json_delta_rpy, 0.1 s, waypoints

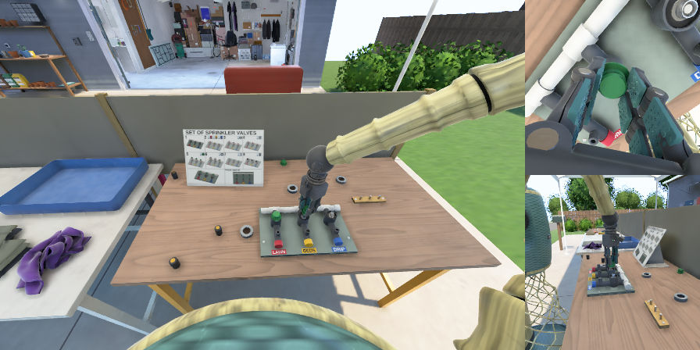R 574 -184 116, 0 0 -100, -87 -50 0, 28. Base. Head 0 41. Camera 135 -1 666, 76 -1 -65, -1 -100 0

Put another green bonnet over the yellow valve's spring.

{"arm": {"position": {"x": -2.4, "y": 4.8, "z": -2.1}, "rotation": {"roll": 0.1, "pitch": -0.1, "yaw": -0.1}, "grip": 0.21}, "base": {"forward": 0.2, "left": 0.0, "turn_left": 0.0}}
